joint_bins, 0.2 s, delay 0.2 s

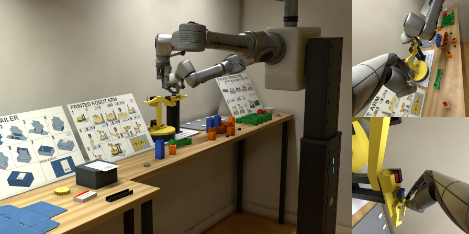R joints 71 15 -79 84 16 -103 49, 715 -12 239, 22 -71 -67, 97 25 5, 3, tips 16 37 134, 17 64 136, 7 48 68, -11 46 61. L joints 48 93 -48 131 91 -47 5, 532 315 322, 0 0 -100, -67 74 0, 20, tips 16 -32 134, 25 -68 135, 7 -69 135, -11 -44 71. Torso joints 815. Base. Camera -758 2057 604, 57 -80 -20, -82 -58 0

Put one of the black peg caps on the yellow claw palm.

128 128 125 128 129 129 130 0 128 128 128 128 128 128 128 128 128 128 128 128 128 128 128 128 128 128 128 49 128 128 128 128 128 128 128 128 128 128 128 128 128 128 128 128
